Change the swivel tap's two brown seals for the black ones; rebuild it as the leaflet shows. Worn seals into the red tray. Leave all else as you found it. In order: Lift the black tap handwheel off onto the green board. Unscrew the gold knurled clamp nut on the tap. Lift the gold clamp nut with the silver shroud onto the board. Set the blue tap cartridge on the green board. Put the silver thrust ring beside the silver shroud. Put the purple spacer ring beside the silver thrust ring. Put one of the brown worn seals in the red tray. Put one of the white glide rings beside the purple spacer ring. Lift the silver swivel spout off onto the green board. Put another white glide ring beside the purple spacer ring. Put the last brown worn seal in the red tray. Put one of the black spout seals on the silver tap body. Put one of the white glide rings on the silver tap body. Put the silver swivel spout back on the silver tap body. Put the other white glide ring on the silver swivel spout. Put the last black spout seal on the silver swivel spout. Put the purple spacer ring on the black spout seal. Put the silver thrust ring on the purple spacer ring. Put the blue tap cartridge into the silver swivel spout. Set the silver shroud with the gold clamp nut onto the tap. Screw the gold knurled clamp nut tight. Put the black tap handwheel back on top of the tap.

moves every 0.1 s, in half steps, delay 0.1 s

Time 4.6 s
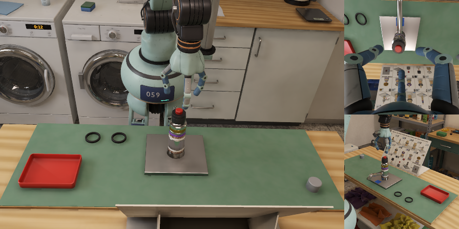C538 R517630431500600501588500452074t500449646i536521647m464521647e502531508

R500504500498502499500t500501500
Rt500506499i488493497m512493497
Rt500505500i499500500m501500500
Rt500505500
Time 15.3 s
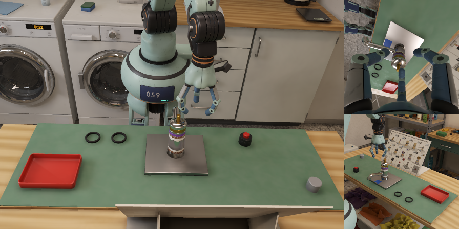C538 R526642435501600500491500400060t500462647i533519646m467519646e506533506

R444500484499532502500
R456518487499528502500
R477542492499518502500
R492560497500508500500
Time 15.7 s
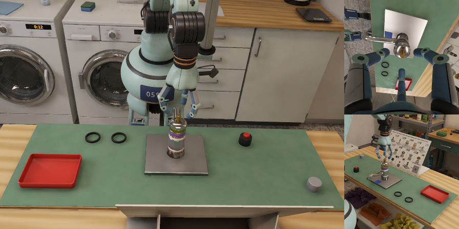C538 R514643432500600500468500405060t500462647i533519646m467519646e502533505

R501562498
R502552501
R500536500
R500522500
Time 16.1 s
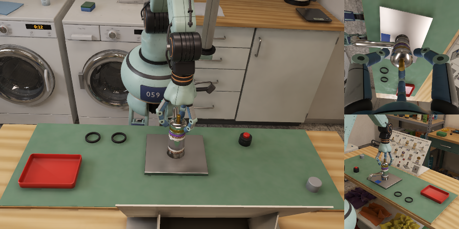C538 R514656432500600500466500406060t500462647i533519646m467519646e503537498

hold
R500504500
hold
hold
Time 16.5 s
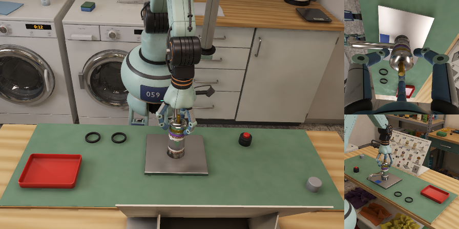C538 R514658432500600500466500406060t500462647i533519646m467519646e503538496

Rt500505500i496498500m504497500
hold
R500500500500498500500t500505500i496498500
Rt500505500i496497500m504498500
R500500500500498500500t500505500i496497500m504498500
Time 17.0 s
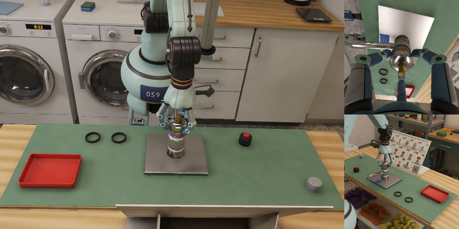C538 R514658432500600500467500406052t500466646i529517646m471517646e503538496

R500500500500490500500t500499500m504498500
R500500500500454500500t500501500i499499500m501499500
R500500500500418500500t500508498i492495497m508496497
R500500500500404500500t500515495i485490494m515492494
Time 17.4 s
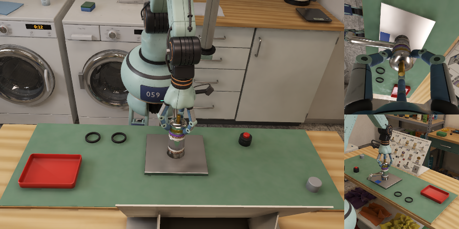C538 R514658431500600500482500402048t500467647i528517647m473515647e503538496

R500498500500402500500t500517493i481487491m520490491
R500498500502398501500t500516494m519490492
R500498500502398501500
R500498500501400498500
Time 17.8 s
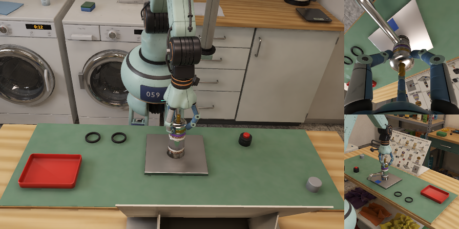C538 R514658432500600500545500411045t500470646i527517646m474515646e503538496

R500498500501400498500
R500498500500400500500
R502498501500400500500
R501498503502400501500
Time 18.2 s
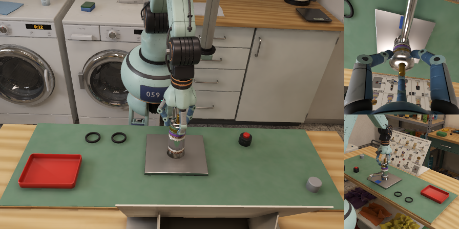C538 R514658431500600500597500476045t500470646i527516646m474515646e503538497

R499498502502400501500
R499498502500400500500
R499498502501400498500
R499498502502400501500
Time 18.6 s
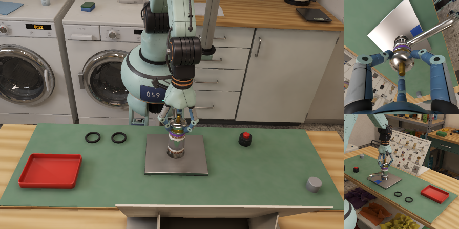C538 R514658431500600500586500550045t500470646i526516646m474515646e503538497

R499498502502398501500i483486492
R499498502500400500500
R499498502501408498500
R497498501500442500500
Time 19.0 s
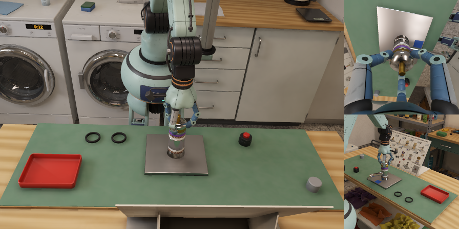C538 R514658431500600500527500596045t500470646i527516646m474515646e503538497

hold
hold
hold
Rt500508498i491493497m510495497
R497498501502502501500t500499500i500500501m501500500
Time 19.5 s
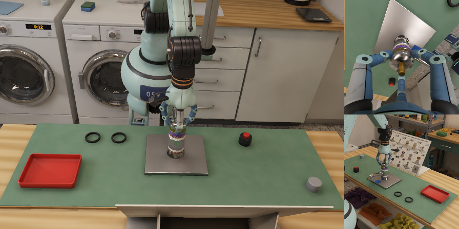C538 R514658432500600500502500600045t500470646i527516646m474515646e503538497

R497498501502506501500t500498500i502501500m498501500
R498500499500516500500t500496500i503502500m497502500
R498500499500552500500t500495500i505503500m495503500
R500500500500590500500i504502500m495503500
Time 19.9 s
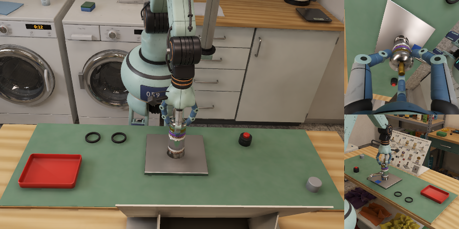C538 R514658432500600500513500599052t500466647i529517647m471517647e503538497

R500500500499606502500m497502500
R500500500499606502500
R502500501500608500500
R500500500500610500500
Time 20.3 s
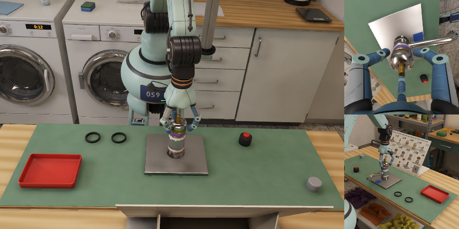C538 R514658432500600500573500569059t500463647i532519647m467519647e503538497

R500500500499610502500
R500500500499608502500
R500500500500608500500
R500500500500608500500
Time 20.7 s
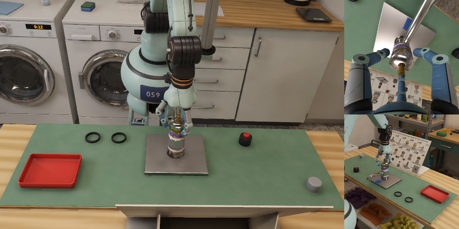C538 R514658432500600500600500492059t500463647i532519647m467519647e503538497

R500500500499608502500
R500500500499608502500
R500500500498608499500
R500500500498608499500
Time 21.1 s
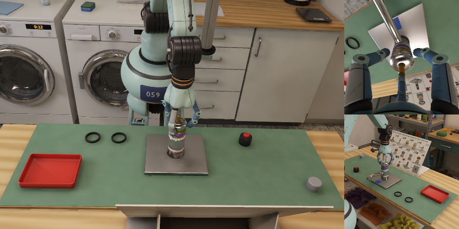C538 R514658432500600500553500415059t500463647i532519647m467519647e503538497

R500500500500608500500
R500500500500608500500
R500500500499608502500
R500500500499610502500
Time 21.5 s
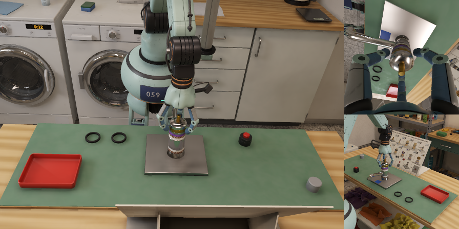C538 R514658432500600500474500403059t500463647i532519647m467519647e503538497

R500500500500610500500
R500500500498608499500
R500500500499608502500
R500500500499608502500
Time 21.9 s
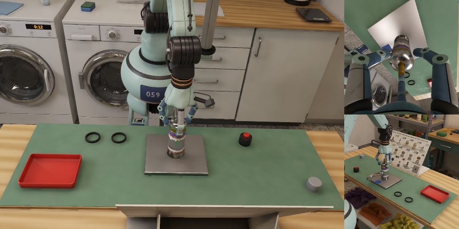C538 R514658432500600500411500455059t500463647i532519647m467519647e503538497

R500500500498608499500
R500500500498608499500
R500500500500608500500
R500500500499608502500
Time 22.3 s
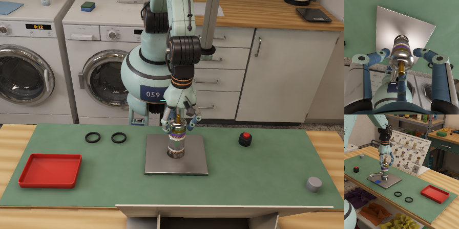C538 R514658432500600500406500534059t500463647i532519647m467519647e503538497

R500500500499610502500
R500500500500602500500
R500500500500564500500
hold
